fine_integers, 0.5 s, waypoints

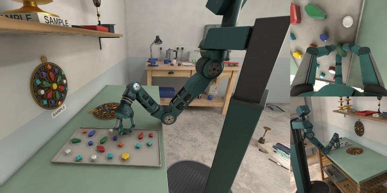R 326 384 23, -4 17 -98, 21 -96 -18, 24, tips 0 -18 151, 18 11 152, -19 11 152. Base. Camera -153 714 478, 63 -66 -40, -72 -69 0
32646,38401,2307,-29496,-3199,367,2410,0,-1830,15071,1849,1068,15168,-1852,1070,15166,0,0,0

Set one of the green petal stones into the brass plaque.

34301,37457,4930,-29524,-2814,325,849,0,-1750,15032,1309,760,14940,-1332,773,14948,-16,0,1
